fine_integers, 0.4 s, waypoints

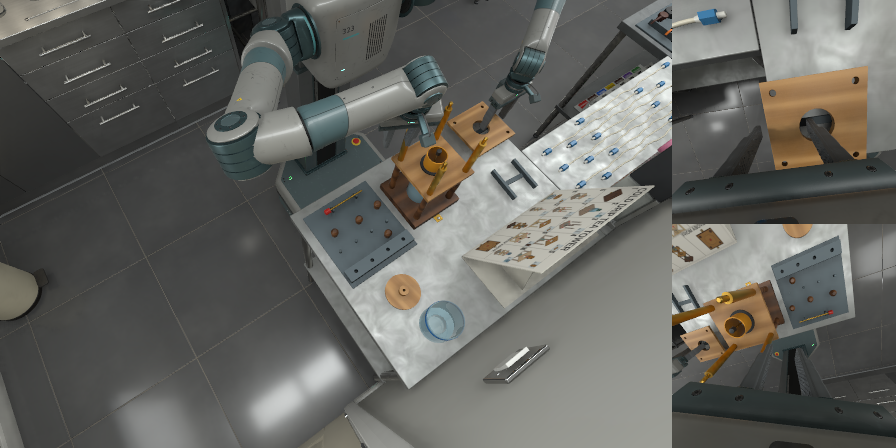R 445 -123 1139, -18 13 -98, -46 -89 -3, 42. L 418 397 832, 1 0 -100, -1 -100 0, 82. Base. Camera 805 -566 1901, -31 23 -92, 56 83 2
44482,-12332,113863,-29599,7138,3079,4192,41763,39677,83214,-31409,132,-91,8195,0,0,0

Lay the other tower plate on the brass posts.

45260,-15010,97421,-28093,10282,4397,4192,41813,39669,83217,-31409,133,-87,8195,1,-3,1
